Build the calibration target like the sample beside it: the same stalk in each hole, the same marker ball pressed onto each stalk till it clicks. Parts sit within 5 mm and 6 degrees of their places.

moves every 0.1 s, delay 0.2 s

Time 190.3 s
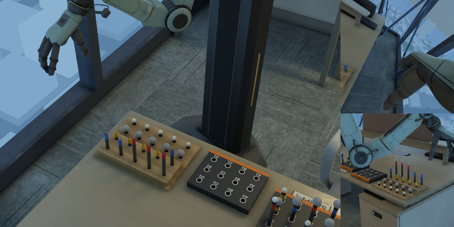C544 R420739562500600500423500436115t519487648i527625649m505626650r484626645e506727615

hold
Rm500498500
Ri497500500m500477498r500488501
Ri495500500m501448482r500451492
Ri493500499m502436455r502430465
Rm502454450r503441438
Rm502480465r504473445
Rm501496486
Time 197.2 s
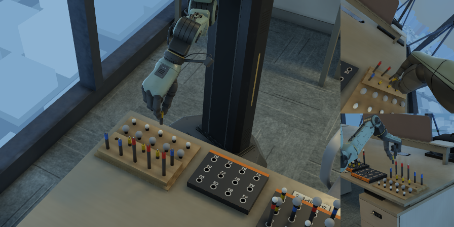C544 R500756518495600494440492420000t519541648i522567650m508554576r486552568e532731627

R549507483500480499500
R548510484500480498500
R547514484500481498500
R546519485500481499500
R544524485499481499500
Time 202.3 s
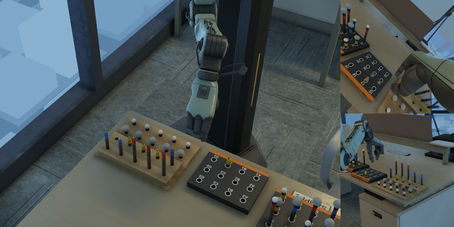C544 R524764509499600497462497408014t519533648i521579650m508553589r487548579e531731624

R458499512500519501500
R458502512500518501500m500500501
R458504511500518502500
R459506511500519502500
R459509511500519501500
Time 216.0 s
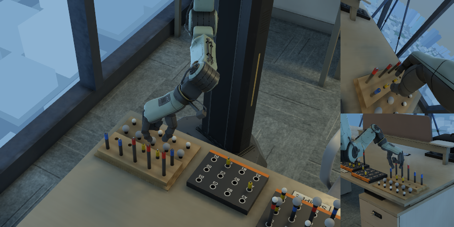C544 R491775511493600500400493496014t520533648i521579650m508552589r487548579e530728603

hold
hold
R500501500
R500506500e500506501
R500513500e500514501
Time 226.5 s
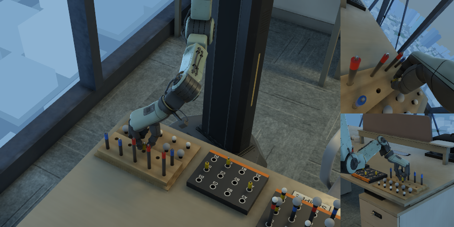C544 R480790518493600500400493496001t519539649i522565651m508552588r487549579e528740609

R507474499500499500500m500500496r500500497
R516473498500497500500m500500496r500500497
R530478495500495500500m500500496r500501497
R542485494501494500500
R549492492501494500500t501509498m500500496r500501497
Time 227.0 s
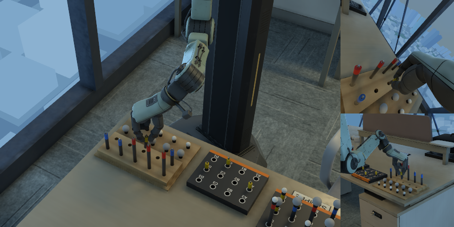C544 R485779517493600499401493493000t520541648i522566650m508552582r487549573e530740609

R552497492500494500500
R553502492500494500500m500501497r500501497
R553505492500494499500
R552508492500494499500
R550511492501494499500m500501499r500501499
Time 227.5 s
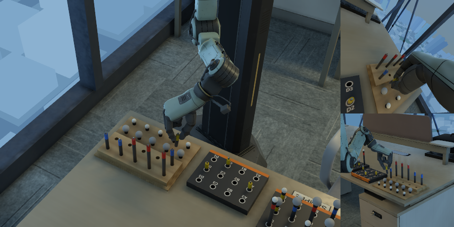C544 R510776514492600498402492482000t520540648i522566650m508552577r487550569e534740608

R543513493501494499500
R534515495500495499500
R521515497500497499500
R509513498500498499500
R502508499
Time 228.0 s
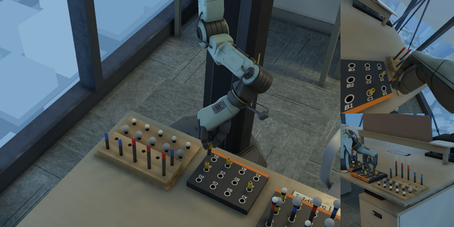C544 R536783509492600498405492471000t520540648i522566650m508554576r487552567e540738604

hold
hold
hold
hold
R498501500503500494500
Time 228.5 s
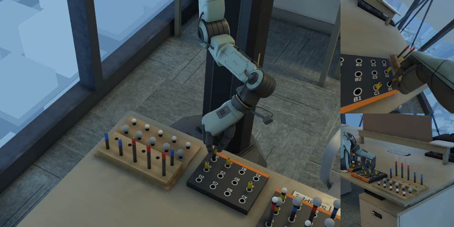C544 R537786509493600498405493470000t520540648i522566650m508554576r487552567e540738604

R496502499505500490500
R497502499504500493500
R499502500
R500503500
R500504500
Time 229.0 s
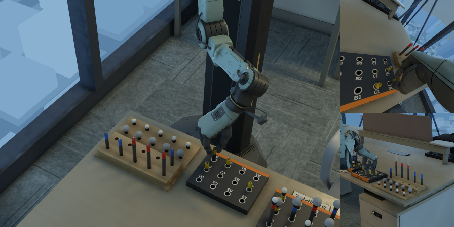C544 R537787509503600504405504470000t520540648i522566650m508554576r487552567e539738602

R500507500
R500509500
R500509501
R500508501
hold
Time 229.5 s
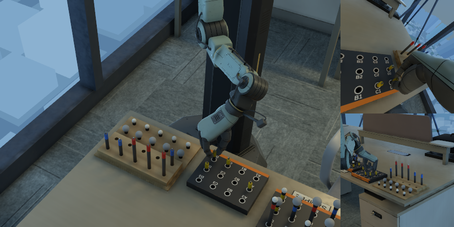C544 R537791509503600504405504470000t520540648i522566650m508554576r487552567e539738603

R500501500
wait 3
R500500500t501505499i501495499
Rt499500500i500499500
Rt500499500i500501500
R500500500t500499500
Rt500499500i500501500
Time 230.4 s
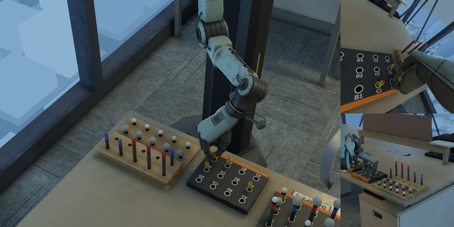C544 R537791509503600504405504470002t519540648i522567651m508554576r487552567e539738603

hold
Rt500495500i499505500m500500501r500500501
R500494500t500492500i498511499m500500502r500498505
R499485500t500491500i498512499m500499509r500497508
R494480504499500500500t500495500m500499506r500497508
R486479510499500501500t500499500m500497506r500499506
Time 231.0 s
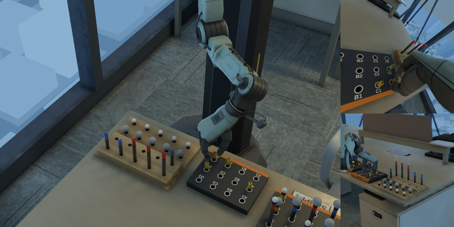C544 R537788509503600503405504470015t519531649i521577650m508553579r487550572e539738603

R477482517499500502500t501501500m500498505r500500504
R469487523499500502500r500500503
R463493527499500502500t500501500
R461498528499501503500m500501502
R461502529499501503500
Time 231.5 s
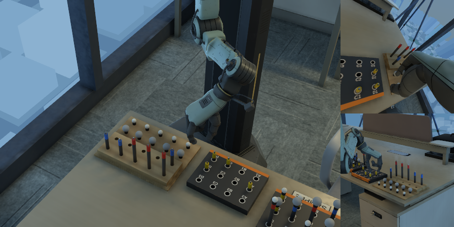C544 R525780518501600501405501470016t520530649i520581650m508550587r487548579e535740611

R462505529499500503500
R463507528499500503500m499501501
R464510526499500503500
R468512523499500503500
R475514518
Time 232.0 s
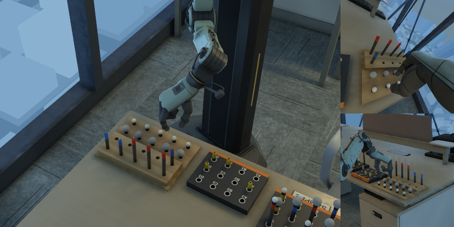C544 R503782534496600499405496470017t519531649i520581650m508551589r487548580e531741630

R484514512499500502500
R493513505
R498510502
hold
hold
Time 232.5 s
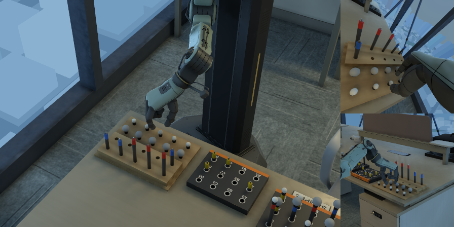C544 R493790541494600498405493470017t519531649i520581650m508552589r487548580e533740641

hold
hold
R500508499t500502500
R501515498t500505500i500497500
R501514499
R500509500t500504500i500497500
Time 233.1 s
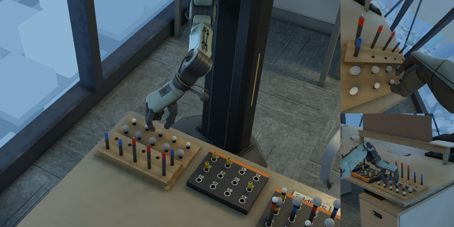C544 R493793540493600498405493470015t520533649i520581650m508552589r487548580e533740641

R500505500t500504500i500496500
hold
Rt500503500i500496500
Rt500504500i501496500
Ri501496500
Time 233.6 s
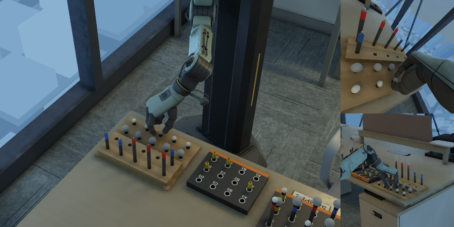C544 R493796540493600498405493470006t520539649i521576650m508552589r487548580e533740641

Rt500504500i501496500
Rt500504500i500496500
R500499500t500501500i500499500
R501490500t500505498i500496498m500501499r500500499
R504480497500499500500t501508497i501492497m501500496r500500496
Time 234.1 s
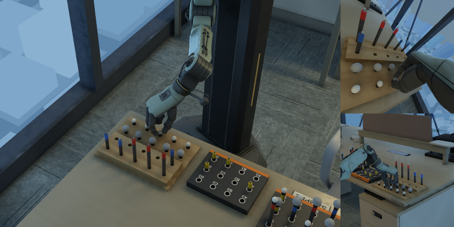C544 R493796540493600498405493470001t520542649i521572650m508552589r487548580e533740641

R514475490500498500500t501509497i501491497
R525474482500498500500t501509497m500500496r500500496
R534478475500497500500m500500496r500500497
R540483470500496500500m500500496r500500497
R544488469500496500500m500500496r500501497
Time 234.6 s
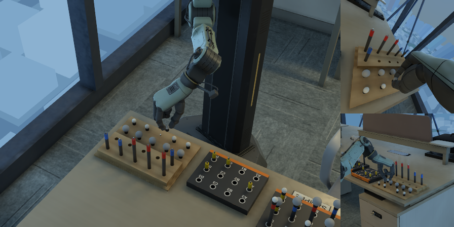C544 R504783533493600497406492467000t520543648i521571649m508553584r487548574e531741634

R545491469501497499500m500500496r500501497
R544494469501497499500
R542496470500496499500m500500497r500501497
R536499474500497499500
R529501479500498499500m500501498r500501498
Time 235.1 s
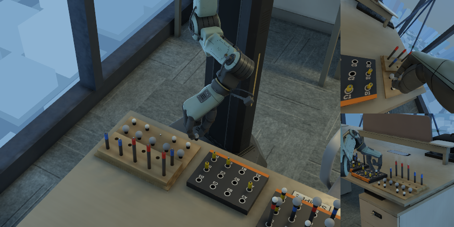C544 R528779516493600497408492461000t519543648i521571649m508553578r487550570e535741615

R519504486
R510507493500499499500m500501498r500502499
R504505498
hold
R500500500
